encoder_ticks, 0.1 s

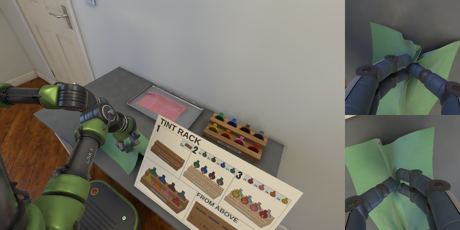R joints -36 -32 117 -32 -59 -125, 290 -133 63, 0 0 -100, -99 17 0, 0, tips 0 -14 145, 12 0 147, -12 -1 146. L joints -55 -19 109 -35 -70 -116, 299 13 62, 0 0 -100, 100 4 0, 0, tips 0 17 144, 12 3 145, -12 3 145. Torso joints 748. Base. Camera 50 -463 661, 60 35 -72, 56 -82 7
1643,1687,3382,1684,1372,629,0,0,-14,145,12,0,147,-12,-1,146,1424,1835,3287,1649,1253,724,0,0,17,144,12,3,145,-12,3,145,748,0,0,2048

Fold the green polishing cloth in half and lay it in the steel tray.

1643,1685,3405,1680,1360,621,0,0,-5,142,12,-6,144,-12,-6,144,1423,1833,3310,1644,1241,715,1,0,12,142,12,6,144,-12,7,144,748,0,0,2048
